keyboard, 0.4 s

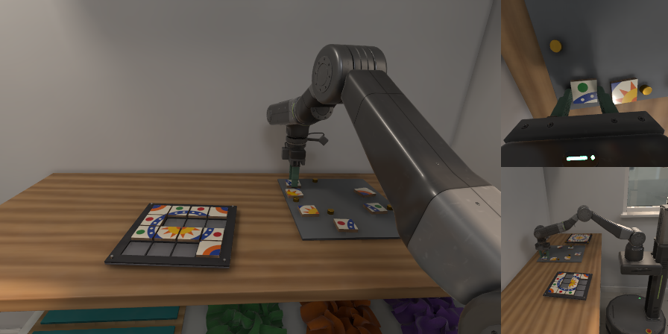R 156 360 867, 1 100 -1, 0 -1 -100, 47. Base. Camera 387, 1 34 94, 100 -3 0

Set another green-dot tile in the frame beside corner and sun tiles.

> a5 r20 s7 e2 x9
